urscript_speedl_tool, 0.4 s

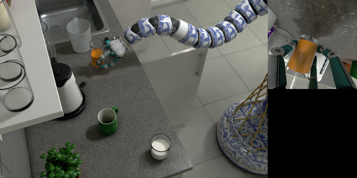R -172 1072 1021, -76 58 -27, 33 0 -94, 48, tips 0 -54 149, 13 13 150, -18 16 148. Camera 1143, -1 78 62, 100 1 0

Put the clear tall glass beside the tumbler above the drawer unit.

speedl(in_tool([0.034, 0.208, -0.048, -0.01, 0.03, 0.01]), a=5)
rq_move(195)
set_thumb([0.000, 0.000, 0.000])
set_index([0.000, 0.000, 0.000])
set_middle([0.000, 0.000, 0.000])
